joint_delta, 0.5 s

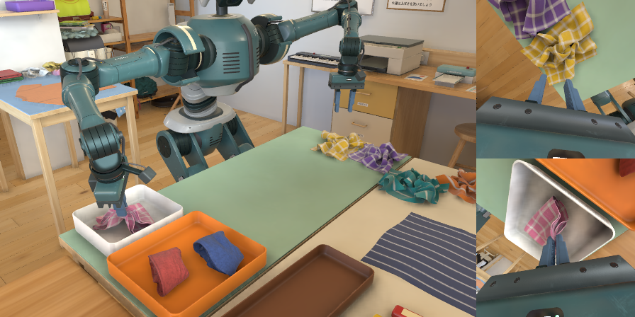R joints 72 89 -84 72 -78 97 -63, 299 -600 76, -24 24 -94, 66 -68 -33, 5. L joints 120 56 -125 123 100 -74 14, 377 236 129, -1 -1 -100, -71 -70 1, 35. Torso joints 297. Base. Camera 1028 -982 565, -62 66 -42, 73 69 -1

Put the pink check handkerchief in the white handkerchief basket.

R464459481433513458463502 B500500500
